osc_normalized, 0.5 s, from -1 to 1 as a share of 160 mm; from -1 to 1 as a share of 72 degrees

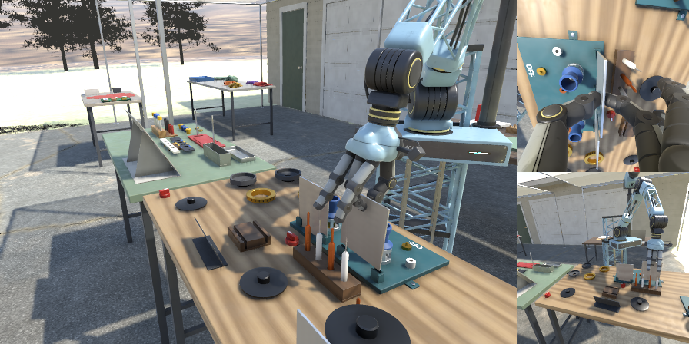R 701 -159 1040, 5 -11 -99, 74 -66 11, 0, tips 0 -13 173, 30 94 177, 0 7 174, -30 101 175. Base. Camera 1430 -121 1362, -88 -34 -33, -36 93 -3

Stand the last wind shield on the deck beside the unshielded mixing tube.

[0.002, 0.001, -0.059, 0.000, 0.000, 0.000, 1.00, 0.000, 0.000, 0.000, 0.000, 0.000, 0.000, 0.000, 0.000, 0.000, 0.000, 0.000, 0.000, 0.000, 0.000, 0.000]
